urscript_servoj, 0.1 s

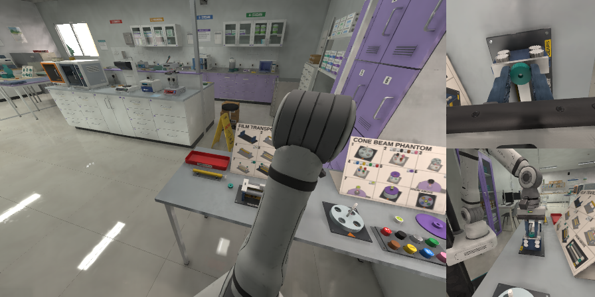R joints 63 14 118 0 48 -103, 255 -389 95, 0 0 -100, -63 77 0, 26. Torso joints 437. Base. Camera 0 105 638, 72 -42 -55, -51 -86 0
servoj([1.1067, 0.2434, 2.0569, 0.0052, 0.8385, -1.7974])
rq_move(194)
set_torso([0.437])
set_base([0.000, 0.000, 0.0000])

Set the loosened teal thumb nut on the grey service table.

servoj([1.1038, 0.2386, 2.0581, -0.0022, 0.8379, -2.2433])
rq_move(205)
set_base([0.000, 0.000, 0.0003])
